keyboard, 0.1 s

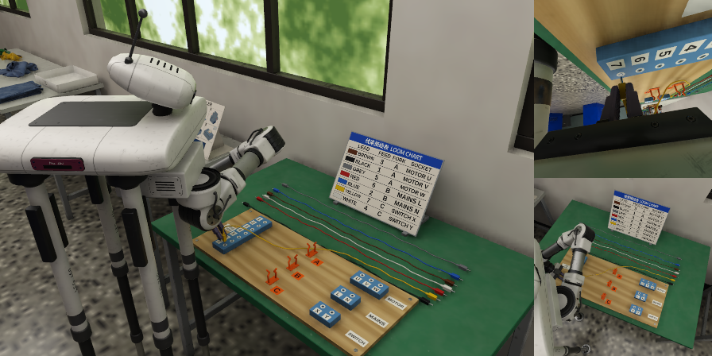R -214 1002 1412, 48 71 -51, 73 0 68, 12. Base. Camera 1080, -2 48 88, 100 5 0

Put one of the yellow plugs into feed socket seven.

> f6 x12
